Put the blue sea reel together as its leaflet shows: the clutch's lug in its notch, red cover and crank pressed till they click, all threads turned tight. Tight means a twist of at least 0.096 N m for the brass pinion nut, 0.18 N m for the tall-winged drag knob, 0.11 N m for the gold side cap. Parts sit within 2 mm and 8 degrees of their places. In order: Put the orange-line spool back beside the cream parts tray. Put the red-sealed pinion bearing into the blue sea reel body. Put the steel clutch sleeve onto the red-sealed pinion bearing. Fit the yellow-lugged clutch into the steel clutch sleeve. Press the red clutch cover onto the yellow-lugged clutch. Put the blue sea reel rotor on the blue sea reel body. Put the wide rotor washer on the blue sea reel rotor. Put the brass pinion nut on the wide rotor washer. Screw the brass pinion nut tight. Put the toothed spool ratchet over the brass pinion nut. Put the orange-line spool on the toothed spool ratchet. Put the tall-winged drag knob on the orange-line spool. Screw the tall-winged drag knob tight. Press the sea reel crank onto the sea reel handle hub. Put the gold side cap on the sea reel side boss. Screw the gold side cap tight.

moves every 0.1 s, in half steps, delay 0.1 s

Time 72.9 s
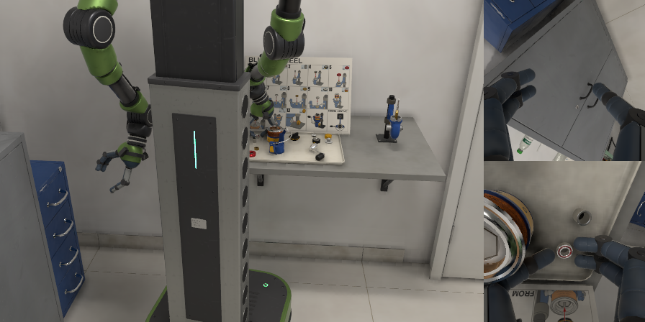C527 R516700697485599497404485478020t500481629i512519631m488519631e532592630 L393696609430572496553547429072t500545645i512456646m488456646e401572588

hold
Rt500501501i500498500m500498500
Rt500504501i500495500m500495500
Ri500495500m500495500
Rt500504501i500495500m500495500
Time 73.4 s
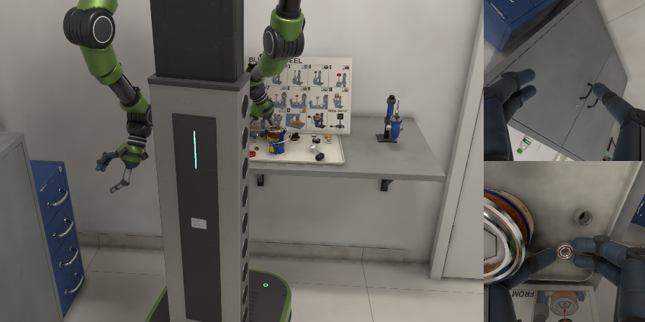C527 R516700697485599497404485478013t500484629i512515631m488515631e532592630 L393696609430572496553547429072t500545645i512456646m488456646e401572588

Rt500505501i500495500m500495500
Rt500505500i500495500m500495500
Rt500500499i500499499m500499499
Rt500502498i500497498m500497498
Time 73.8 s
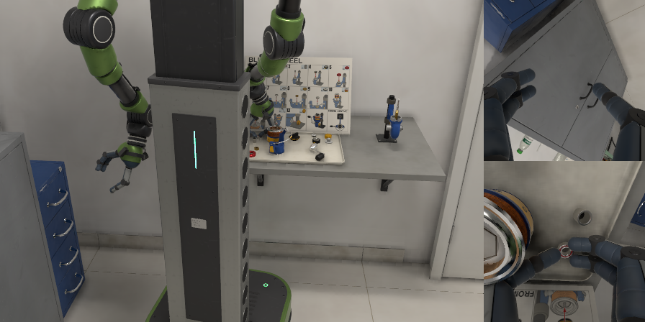C527 R515700697485599497404484478009t500487630i512513631m488513631e532592630 L393696609430572496553547429072t500545645i512456646m488456646e401572588

R501502499i500497497m500497497
hold
hold
hold
R501498499
